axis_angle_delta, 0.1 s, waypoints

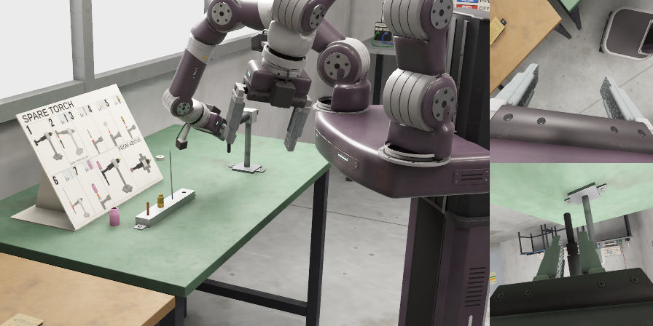R 255 -540 917, -69 -45 -57, 55 -84 1, 25. L 371 248 1136, 17 -23 -96, -98 -3 -17, 94. Base. Camera 662 1321 1445, -23 -93 -30, -97 23 3

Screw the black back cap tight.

right position: 0.3 -0.3 -0.2; rotation: 0.01 0.00 -1.00 24.3
left position: -0.1 0.0 0.0
base: 0.0 0.1 0.1
